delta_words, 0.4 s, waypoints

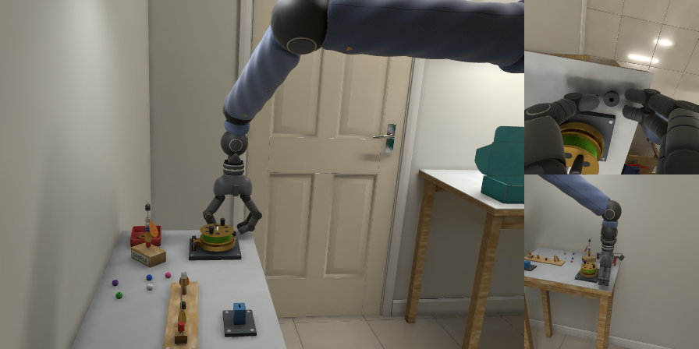R -66 490 1220, 0 100 -1, 97 0 24, 36, tips 0 -30 159, 15 28 160, -15 28 160. Base. Camera 505, 1 25 97, 100 -5 0

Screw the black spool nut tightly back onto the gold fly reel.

R down 15 near 1 tipaway 0 open 1t500500500i500500500m500500500 B500500500
